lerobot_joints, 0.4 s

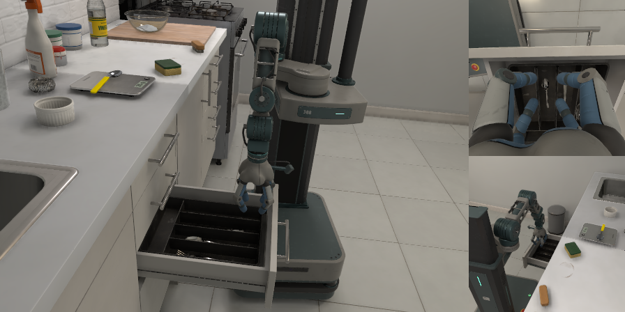R joints 125 -117 68 86 -1 26 46, 377 -190 141, 1 2 -100, 59 -81 -1, 59, tips 0 -39 158, 39 0 157, 0 39 157, -39 0 158. Torso joints 538. Camera 1378 -316 855, -88 5 -48, 2 100 6
{"j1.pos": 125.2, "j2.pos": -116.8, "j3.pos": 67.8, "j4.pos": 85.8, "j5.pos": -1.2, "j6.pos": 26.3, "j7.pos": 45.8, "grip.pos": 37, "thumb_x.pos": 0.0, "thumb_y.pos": -38.6, "thumb_z.pos": 157.7, "index_x.pos": 38.7, "index_y.pos": 0.0, "index_z.pos": 157.2, "middle_x.pos": 0.0, "middle_y.pos": 38.9, "middle_z.pos": 157.5, "ring_x.pos": -38.6, "ring_y.pos": 0.0, "ring_z.pos": 157.6, "t1.pos": 537.7}

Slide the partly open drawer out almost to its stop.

{"j1.pos": 113.7, "j2.pos": -117.9, "j3.pos": 66.1, "j4.pos": 92.3, "j5.pos": 0.1, "j6.pos": 21.4, "j7.pos": 56.7, "grip.pos": 36, "thumb_x.pos": 0.0, "thumb_y.pos": -38.2, "thumb_z.pos": 157.6, "index_x.pos": 39.0, "index_y.pos": 0.0, "index_z.pos": 157.2, "middle_x.pos": 0.0, "middle_y.pos": 38.6, "middle_z.pos": 157.2, "ring_x.pos": -38.8, "ring_y.pos": 0.0, "ring_z.pos": 157.6, "t1.pos": 536.0}
